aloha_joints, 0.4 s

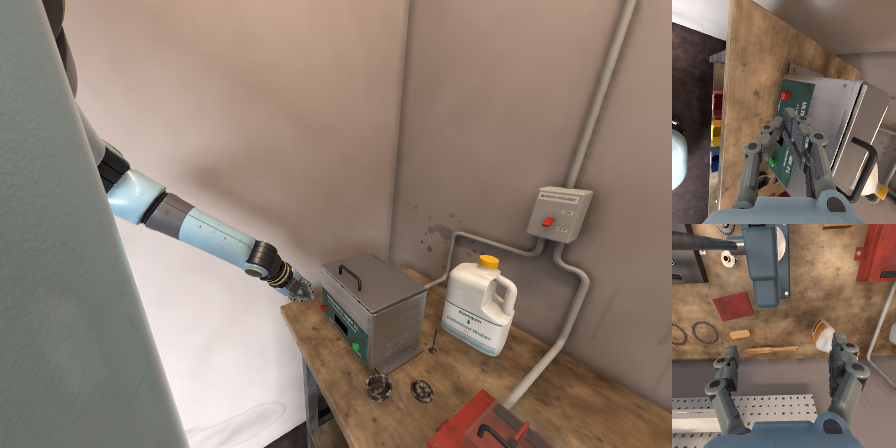R joints 58 0 57 0 -115 0, 629 -241 1274, 0 0 -100, 0 100 0, 104. L joints -42 70 95 19 -23 -31, 334 614 1049, 57 21 -79, 78 16 60, 0. Torso joints 747. Camera 119 80 1470, 49 81 -32, 86 -51 0
[-0.729, 1.228, 1.667, 0.340, -0.396, -0.539, 0.00, 1.019, 0.001, 0.992, 0.001, -2.010, 0.001, 1.00, 0.747]

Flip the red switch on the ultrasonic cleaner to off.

[-0.700, 1.168, 1.585, 0.359, -0.290, -0.567, 0.00, 1.019, 0.000, 0.994, 0.000, -2.011, 0.001, 1.00, 0.747]
